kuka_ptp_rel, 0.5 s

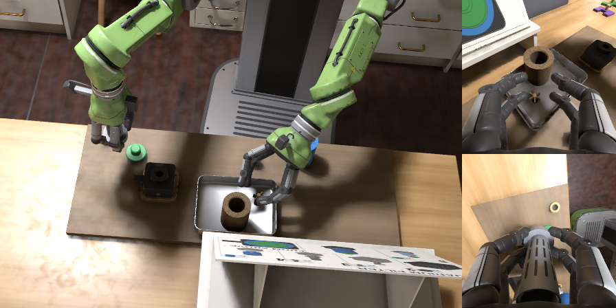R joints 15 25 48 40 61 -149 -130, 603 -336 929, 0 0 -100, -100 7 0, 28, tips 19 -21 145, 18 23 145, -18 21 145, -18 -22 145. L joints -15 -18 85 23 38 -48 70, 649 -32 876, 64 -47 -60, -59 -81 0, 37, tips 19 27 147, 18 -27 147, -18 -27 147, -18 27 146. Torso joints 675. Camera 1272 -71 2021, -52 -2 -85, -16 99 7

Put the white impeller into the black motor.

R: PTP_REL {A1 -0.01, A2 0.21, A3 0.09, A4 -0.26, A5 0.13, A6 -0.16, A7 0.14}
R: GRIP(13.2)
R: SET_index({index_x 0.0, index_y 0.0, index_z -1.0})
R: SET_ring({ring_x 1.0, ring_y 0.0, ring_z 0.0})
L: PTP_REL {A1 -0.01, A2 -9.54, A3 10.12, A4 4.96, A5 8.55, A6 -17.70, A7 -2.67}
L: GRIP(37.5)
SET_torso({t1 -1.7})
